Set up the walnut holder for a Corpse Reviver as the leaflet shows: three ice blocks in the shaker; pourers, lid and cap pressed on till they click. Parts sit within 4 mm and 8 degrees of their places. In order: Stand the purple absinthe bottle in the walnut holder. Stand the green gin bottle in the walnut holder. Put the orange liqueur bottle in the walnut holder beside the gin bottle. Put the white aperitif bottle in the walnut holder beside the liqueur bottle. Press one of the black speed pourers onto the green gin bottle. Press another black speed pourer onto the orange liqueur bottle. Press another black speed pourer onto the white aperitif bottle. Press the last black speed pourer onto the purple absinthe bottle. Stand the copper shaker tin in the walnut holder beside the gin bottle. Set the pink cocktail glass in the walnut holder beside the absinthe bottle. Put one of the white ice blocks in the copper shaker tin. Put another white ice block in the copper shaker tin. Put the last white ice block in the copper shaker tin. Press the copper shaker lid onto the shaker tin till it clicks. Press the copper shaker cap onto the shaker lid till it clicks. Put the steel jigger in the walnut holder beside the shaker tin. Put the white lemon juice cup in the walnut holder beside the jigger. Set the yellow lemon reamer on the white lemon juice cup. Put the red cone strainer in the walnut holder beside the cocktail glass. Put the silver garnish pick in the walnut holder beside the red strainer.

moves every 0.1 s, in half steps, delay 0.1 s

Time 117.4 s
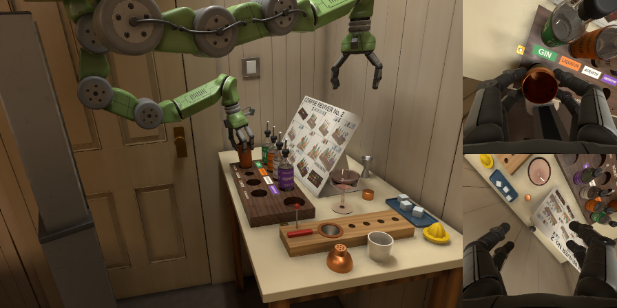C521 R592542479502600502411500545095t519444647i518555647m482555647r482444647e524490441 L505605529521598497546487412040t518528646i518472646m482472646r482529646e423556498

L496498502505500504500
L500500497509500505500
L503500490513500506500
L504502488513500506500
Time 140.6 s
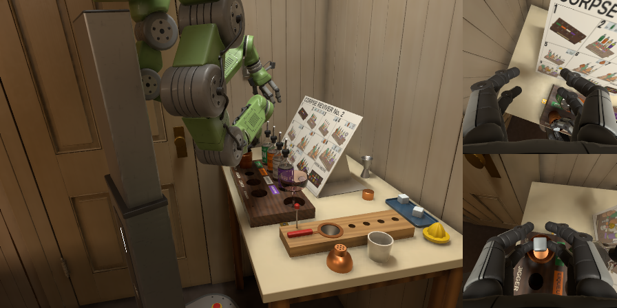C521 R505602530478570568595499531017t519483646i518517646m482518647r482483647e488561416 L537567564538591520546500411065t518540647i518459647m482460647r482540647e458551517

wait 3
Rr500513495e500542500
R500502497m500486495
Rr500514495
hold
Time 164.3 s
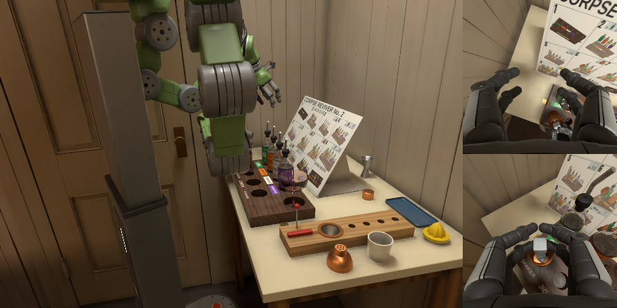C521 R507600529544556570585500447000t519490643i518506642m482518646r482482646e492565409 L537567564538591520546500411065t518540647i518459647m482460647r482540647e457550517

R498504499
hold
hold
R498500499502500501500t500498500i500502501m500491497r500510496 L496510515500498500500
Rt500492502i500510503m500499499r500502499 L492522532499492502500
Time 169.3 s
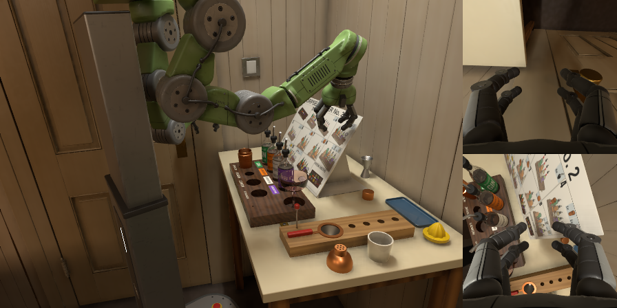C521 R577572474502591540600500494040t519472647i518528647m482529646r482472646e507544427 L462596577495597525402501480065t518540647i518459647m482460647r482540647e438574502

R532544390474482500500 L395500471
R522548390476482498500 L416500476499498502500
R510552389477482500500 L443500482
R493550391477482497500 L471500492
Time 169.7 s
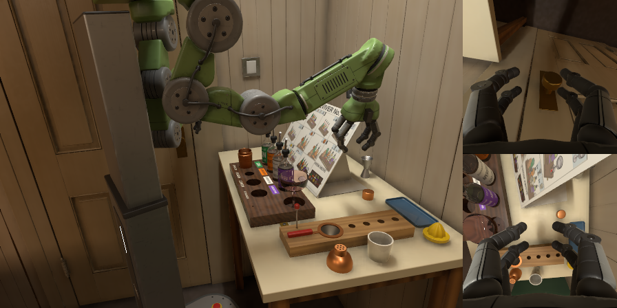C521 R583582450498597525600500508040t519472647i518528647m482529646r482472646e512544424 L442596572493597525405501469065t518540647i518459647m482460647r482540647e438574491

R477550392477482497500
R462548395477482497500e459526487 L497500500
R453546395480482496500e448524489
R446546398483486496500
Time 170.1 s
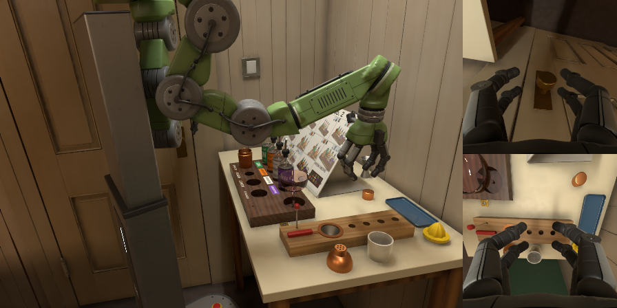C521 R578592426498599510598500522040t519472647i518528647m482529646r482472646e507549421 L440596571492597525405500470065t518540647i518459647m482460647r482540647e439573489

R442548399485488496500
R441550401487492497500
R440550403491494498500
R442548409
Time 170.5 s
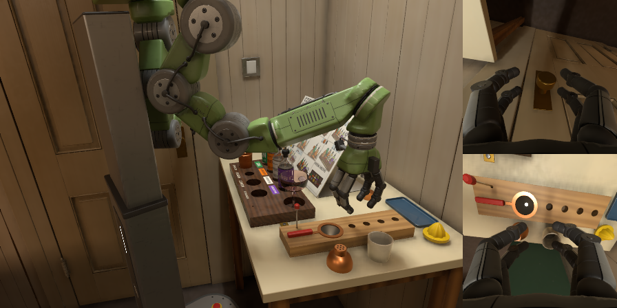C521 R565603402500600502595500531040t519472647i518528647m482529646r482472646e493558420 L440596571492597525405500470065t518540647i518459647m482460647r482540647e439574490

R447546419
R459538439
R471526459
R485512480
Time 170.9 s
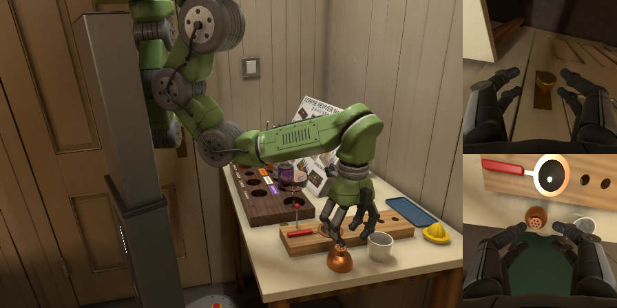C521 R557611389500600502595500531040t519472647i518528647m482529646r482472646e490562421 L440596571492597525405500470065t518540647i518459647m482460647r482540647e439574490

R495504493497500500500
hold
hold
hold
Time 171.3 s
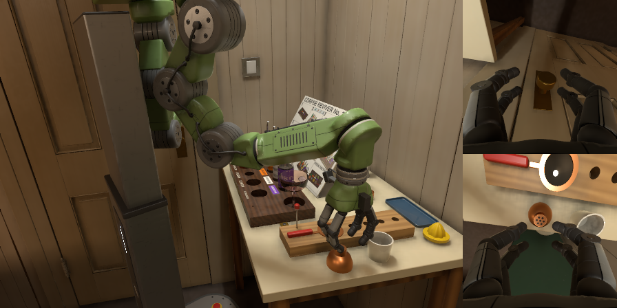C521 R556612387500600500595500531040t519472647i518528647m482529646r482472646e489563422 L440596571492597525405500470065t518540647i518459647m482460647r482540647e439574490

hold
R499500502
R500500503 L497500500
hold
L499500502
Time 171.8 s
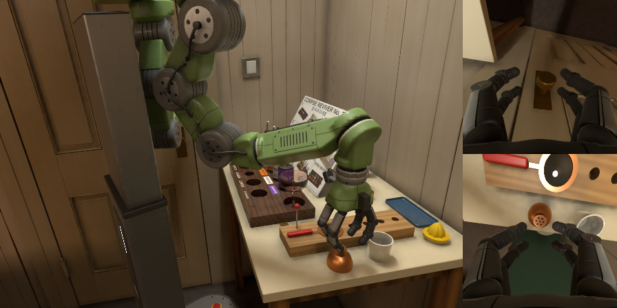C521 R556612387500600500595500531040t519472647i518528647m482529646r482472646e489563422 L440596571492597525405500470065t518540647i518459647m482460647r482540647e439574490

hold
hold
R500512497
R500526497
R500536497
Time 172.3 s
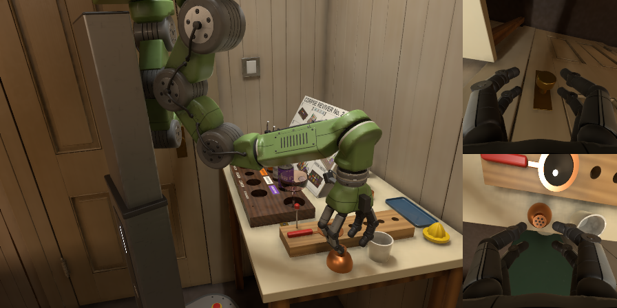C521 R556615387500600500595500531040t519472647i518528647m482529646r482472646e489564422 L440596571492597525405500470065t518540647i518459647m482460647r482540647e439574490

R500538497t500503500i500497500m500498500r500503500
R498532499t500505500i500495500m500496500r500505500
R497522500t500505500m500493500r500507500
R499510502498500499500t500505500i500495500m500491500r500505500
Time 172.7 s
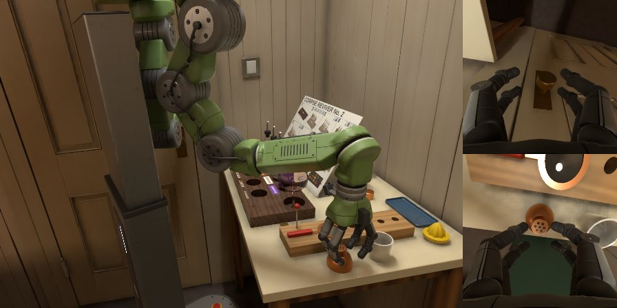C521 R556621387499600500595500531034t519475647i518525647m482527646r482475646e489565422 L440596571492597525405500470065t518540647i518459647m482460647r482540647e439574490

Rt500505500i500495500m500496500r500505500
Rt500505500i500495500m500496500r500504500
Rt500503499i500496499m500497499r500504499
Rt500506498i500492498m500492498r500508498
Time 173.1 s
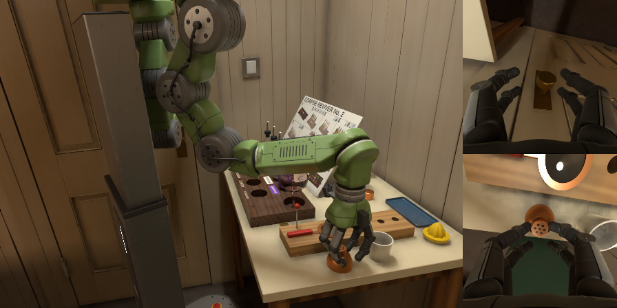C521 R556622387500600500595500531025t519480647i518521647m482520646r482481646e488566422 L440596571492597525405500470065t518540647i518459647m482460647r482540647e439574490

Rt500509496i500487495m500488496r500512496
Ri500487495
R500496500t500510497i500486495m500492497r500508497
R500480500m500496499
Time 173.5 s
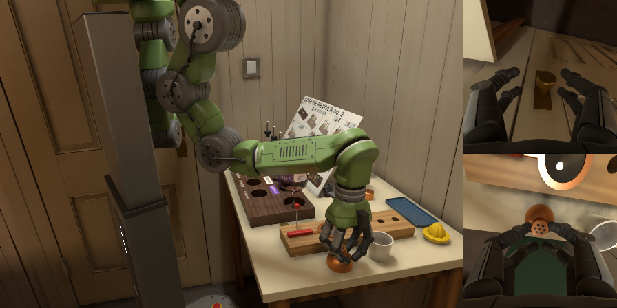C521 R556622387500600500595500531023t519481646i518520646m482509643r482491643e488566422 L440596571492597525405500470065t518540647i518459647m482460647r482540647e439574490

R503458503
R514432514500496500500i500487496
R530416530500490500500t500508498i500489497m500502501r500498501
R551416549497480500500t500506498i500491498m500504502r500496502
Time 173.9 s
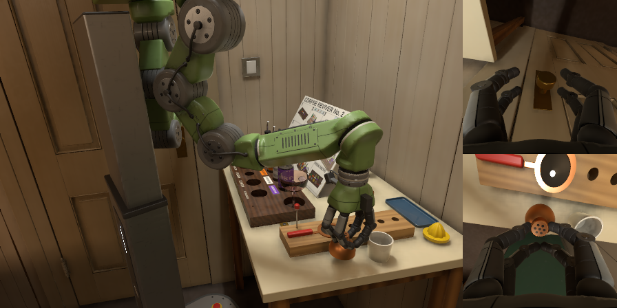C521 R560609390500600499594500534023t519481647i518520646m482508643r482493642e491561421 L440596571492597525405500470065t518540647i518459647m482460647r482540647e439574490

R564426567496472499500t500505498i500493498m500506502r500495502
R573436582496466499500t500504499i500494499m500506502r500494502
R570446588496460499500t500503499i500495499m500505502r500495502
R567452595494456498500i500496499
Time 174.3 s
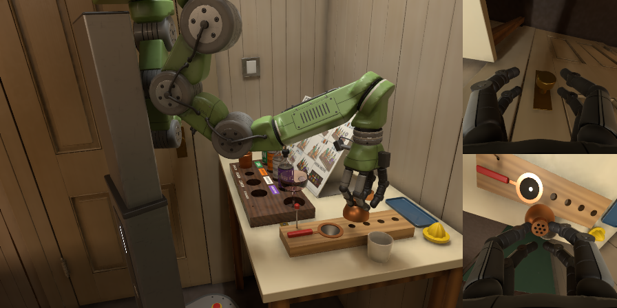C521 R573596404501600496585501553024t519481647i518520647m482513645r482488644e498556419 L440596571492597525405500470065t518540647i518459647m482460647r482540647e439574490

R558456601494452498500i500495498e544468515
R544458608495450496500e538468520 Le500496497
R532460613495450496500
R517460616497450495500
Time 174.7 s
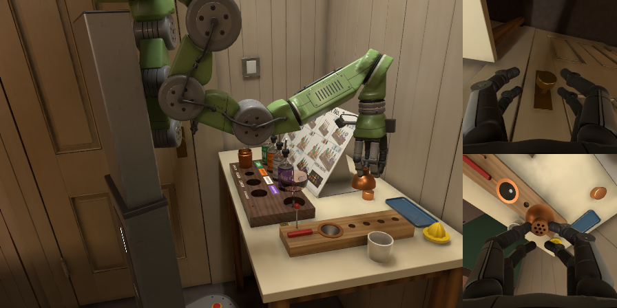C521 R584587426505600492561504579024t519481647i518520647m482515646r482485646e508549422 L440596571492597525405500470065t518540647i518459647m482460647r482540647e439573489

R504458616497452495500
R488462616498452496500i500494498m500499499r500501499
R477464615498454496500
R467464614500454497500
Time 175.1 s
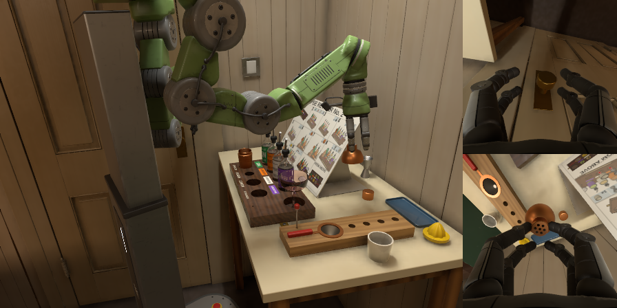C521 R584578455512599491525506597024t519481647i518520646m482514645r482486645e511545431 L440596572492597525405500470065t518540647i518459647m482460647r482540647e439573489

R461466612498452499500t500506498i500492498m500498499r500502499
R454470612500452500500t500507498i500490497m500496499r500504499
R448472609500452500500t500508498i500489497m500495499r500505499e500490536 L498500499
R445472607499454502500i500488497m500496499r500504499
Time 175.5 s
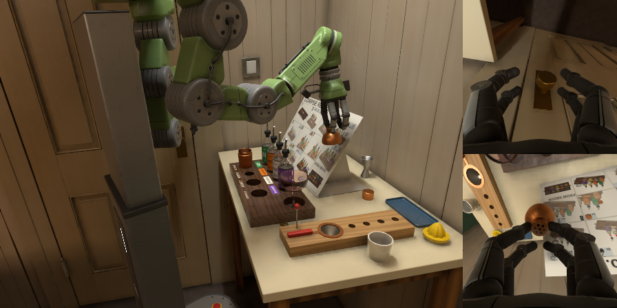C521 R574571479516599494490507599023t519481647i518520646m482511644r482489644e511541438 L440596572492597525405500470065t518540647i518459647m482460647r482540647e439573489

R443472606499454502500i500490498m500499500r500501500
R439474605500452503500t500506498i500492498m500502501r500498501
R431476601499452504500t500504498i500494498m500504501r500496501
R426476597496452505500i500495498m500505501r500495501
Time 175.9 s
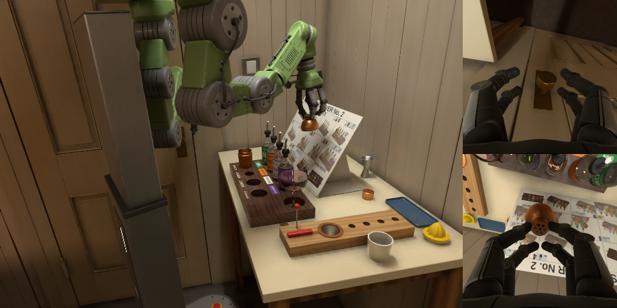C521 R561566502515599498456509589023t519481647i518520647m482511644r482489644e510536447 L440596572492597525405500470065t518540647i518459647m482460647r482540647e439573490

R423476592496452505500t500503499m500505501r500495501
R415476586496452505500i500496499
R406476578496450505500t500505499i500493498m500499500r500501500
R399482565495448503500t500507498i500489497m500495499r500505499
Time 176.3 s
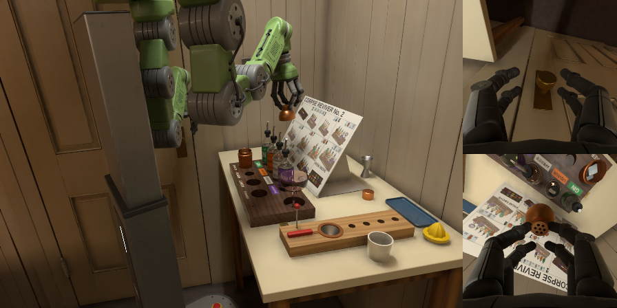C521 R543561521513599498427511567024t519481647i518521647m482515645r482485645e506529457 L440596572492597525405500470065t518540647i518459647m482460647r482540647e439573489

R392494551495448503500
R394520535495452503500i500490497m500497499r500503499
R402548523495456503500t500505498i500493498m500501500r500499500
R415576513496464502500i500494498m500503501r500497501e468544498
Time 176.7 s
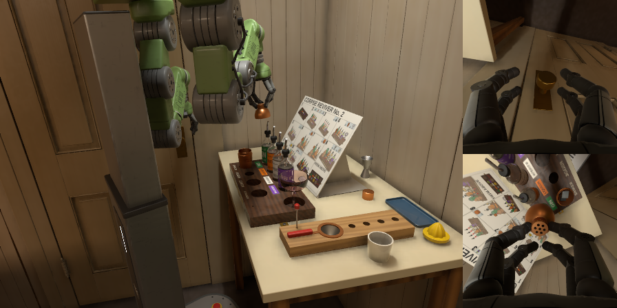C521 R523564530512599498409512540023t519481647i518520647m482511644r482490644e500529461 L440596572492597525405500470065t518540647i518459647m482460647r482540647e439573489

R427594508496474502500t500504499i500495499m500504502r500496502e472544487
R442600505497482500500t500503499r500496501e477546487
R455594502499488502500i500496499m500503501r500497501e483552489 Le500502503
R467574499
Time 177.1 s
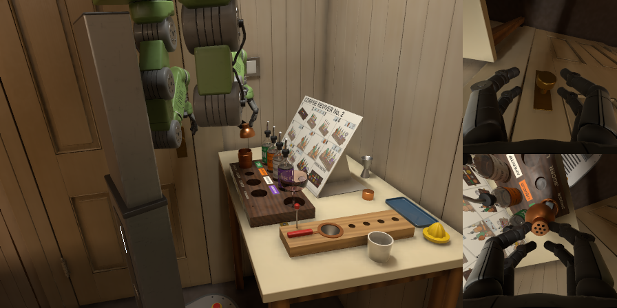C521 R507586532512599497403513521024t519481647i518521647m482515646r482485646e493541460 L440596572492597525405500470065t518540647i518459647m482460647r482540647e439574490

R481550498
R490524497i500496499m500501500r500499500
Rt500502499m500501500
R500498497r500499500
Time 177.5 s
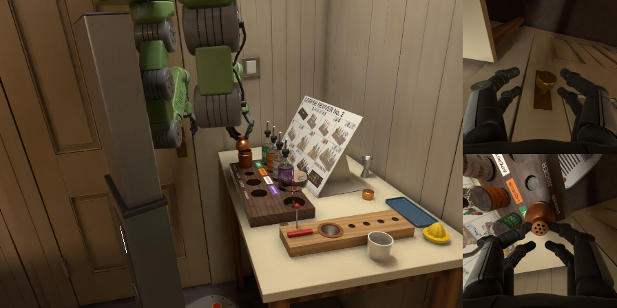C521 R505593532512599497403512521024t519481647i518521647m482516646r482484646e493545459 L440596572492597524405500470065t518540647i518459647m482460647r482540647e439574490

Rt500503499
Rt500506499i500492498m500496499r500504499
Rt500508498i500489497m500493498r500507498
R501498496i500488496
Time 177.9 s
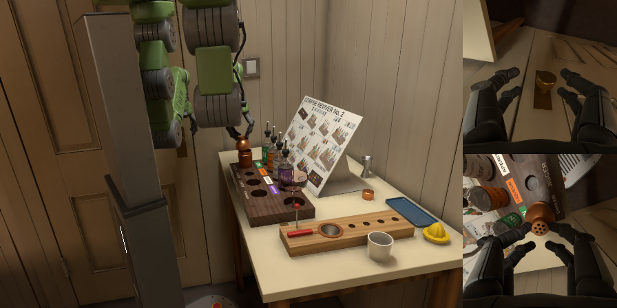C521 R505593533512599497403512521023t519481647i518520647m482514646r482487645e493545459 L440596572492597525405500470065t518540647i518459647m482460647r482540647e439574490

Rt500506498i500491497m500497499r500503499
R499496494t500505498i500492497m500501500r500498500
Rt500504499i500494498m500503501r500496501
R500498497t500503499i500495498m500504501
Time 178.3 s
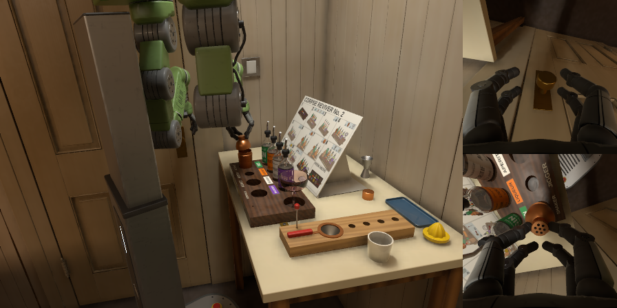C521 R505593532512599497403512521023t519481647i518520647m482512645r482488644e493545458 L440596572492597525405500470065t518540647i518459647m482460647r482540647e439574490

Ri500495499m500504501r500497501
R500502497501498498500t500503499i500496499r500497501
R498506496504498498500m500503501
R498510496i500496499
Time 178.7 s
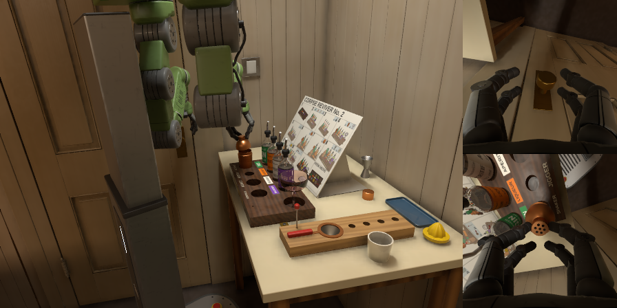C521 R505593532512599498403512520024t519481647i518521647m482515646r482485645e493545458 L440596572492597524405500470065t518540647i518459647m482460647r482540647e439574490

R500512497
R503508497t500502499
R505504497
R507502495
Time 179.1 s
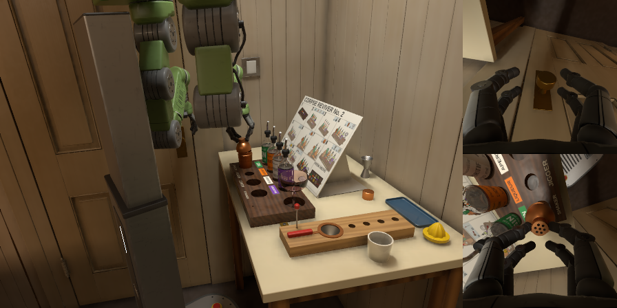C521 R505595532512599499403512520024t519480647i518521647m482517646r482484646e493547457 L440596572492597525405500470065t518540647i518459647m482460647r482540647e439574490

R507500495502500504500t500504499i500494498m500498499r500501500
R507500495502500507500t500506498i500492497m500496498r500503499
R507502495502500510500i500491497m500495498r500504499
R505502497503500513500
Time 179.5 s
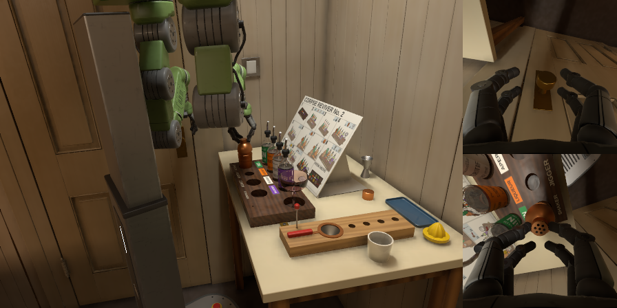C521 R507596532508600500402508520023t519481647i518520647m482514645r482486645e494547456 L440596572492597525405500470065t518540647i518459647m482460647r482540647e439574490

R504504498504500514500i500492498
R503504497502500510500m500500501
R500506497t500505499i500493498m500501501r500499500
R500504497t500504499i500494499m500502501r500498501
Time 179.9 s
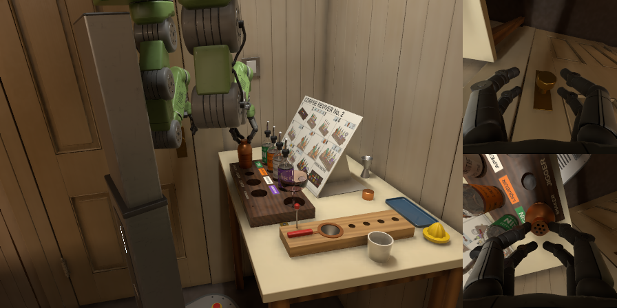C521 R507597532501600502402500520023t519481647i518520647m482512645r482488645e495548456 L440596572492597525405500470065t518540647i518459647m482460647r482540647e439574490

Ri500495499m500503501r500497501
Rt500503499i500496499
hold
Rm500502500r500498500
R500504497i500496499e501494498 Le501486493
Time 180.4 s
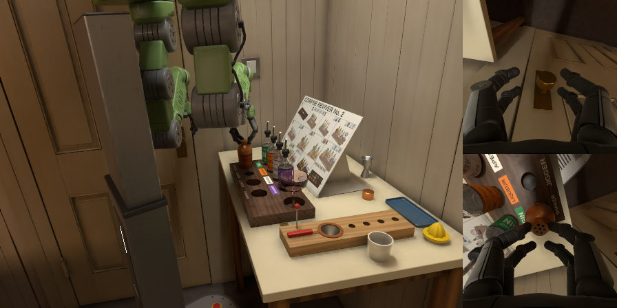C521 R507598532501600502402501520024t519481647i518520647m482515646r482485646e495548456 L440596572492597525405500470065t518540647i518459647m482460647r482540647e439574490

R500510497
R500514497
R500520497t500504499i500494498m500499500r500502500
R500524497t500506498i500491498m500495499r500505499
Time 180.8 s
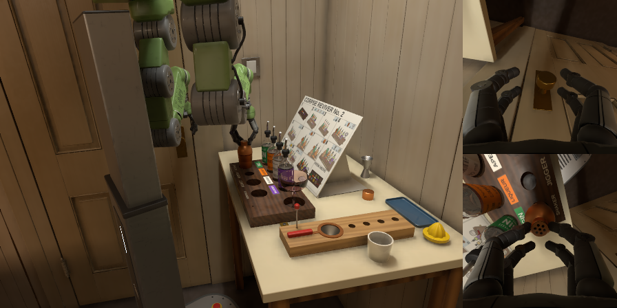C521 R507599532501600502402500520024t519481647i518520646m482517646r482484646e495548456 L440596572492597525405500470065t518540647i518459647m482460647r482540647e439572489

R501530496t500508498i500490498m500493498r500507498
R501532496r500505498
hold
R501532496500500500500
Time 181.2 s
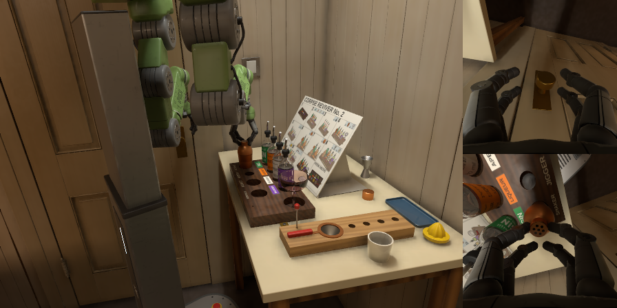C521 R507599532501600502402500520024t519480647i518520645m482511644r482490644e495548456 L439596571492597525405500470065t518540647i518459647m482460647r482540647e439572489

hold
hold
hold
R502520494
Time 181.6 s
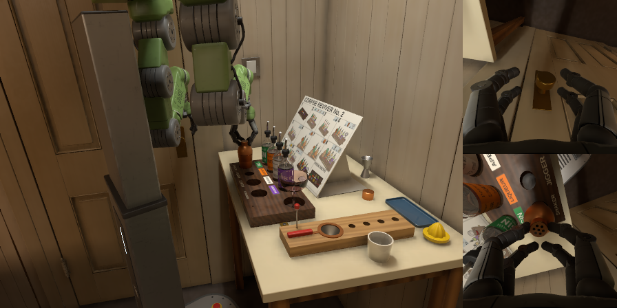C521 R507599532501600501402500520024t519479647i518520645m482510644r482490644e496548456 L439596571492597525405500470065t518540647i518459647m482460647r482540647e439572489

R502512494m500501500
R501504496t500504498i500496499m500506501r500495501
R501496496t500494499i500505500m500515502r500485502
R500496497501502498500t500488500i500511501m500520503r500479503
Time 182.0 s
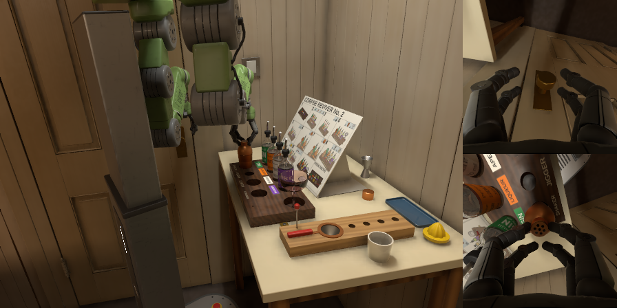C521 R507599532500600501402500520024t519480647i518520646m482512644r482488644e496547456 L440596572492597525405500470065t518540647i518459647m482460647r482540647e439572489

R500496497t500487500i500512501m500517502r500482502
Rt500492500
R498498496502502501500i500504500
hold
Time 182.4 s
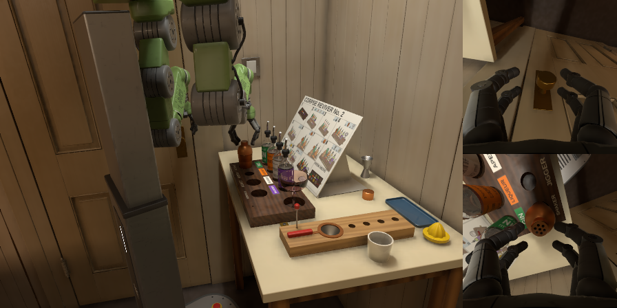C521 R507599532501600501402500521048t519468646i518532647m482531647r482469646e495547455 L440596572492597525405500470065t518540647i518459647m482460647r482540647e439572489

R500496497500502500500
R500482500500498500500
R498466499500494500500
R503440493503496500500
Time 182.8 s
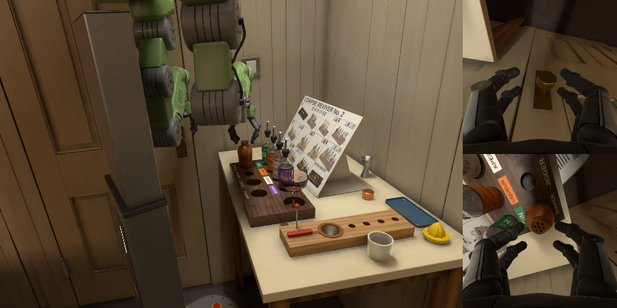C521 R507596532500600502402500521048t519468646i518532647m482531647r482468646e495547455 L440596572492597525405500470065t518540647i518459647m482460647r482540647e439572489

R508416483t500502500i500498500m500499500r500502500
R522404464510500498500t500504500i500494499m500493499r500506499
R538406441515500497500t500502500i500498500m500499500r500502500e504488447
R555424419518506497500t500505499i500493499m500492498r500507499e504516431 Le500500500
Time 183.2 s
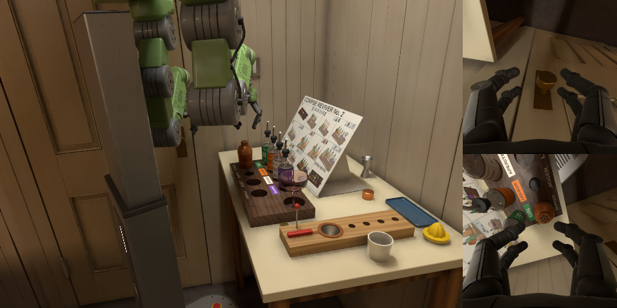C521 R512576525501600509402500520042t519471646i518529646m482528646r482472646e496540448 L440596572492597524405500470065t518540647i518459647m482460647r482540647e439572489

R568444406519516495500t500499500i500501500m500502500r500498500e500526423 Le500496500
R576466402518530494500
R579480402513544493500t500498501i500503501r500496501
R582492404511556493500
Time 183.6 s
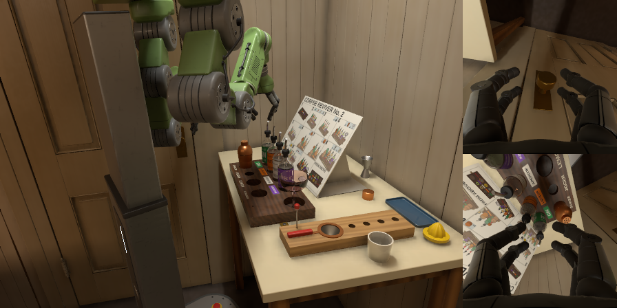C521 R528567506509597522408499540043t519470646i518529646m482529646r482471646e495546432 L440596571492597525405500470065t518540647i518459647m482460647r482540647e439572489

R586498410507564495500
R590506414503568497500
R595512417500568497500
R598518420496570502500
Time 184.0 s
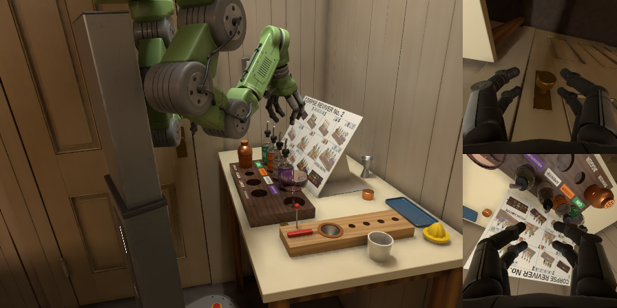C521 R547568488521596519437499577044t519470647i518530647m482529646r482470647e493547424 L440596572492597525405500470065t518540647i518459647m482460647r482540647e439572489

R600520424493570505500
R603526426493570512500e546500529 Le500498500
R603530426493570518500e563494533
R602538428496570525500e577486529
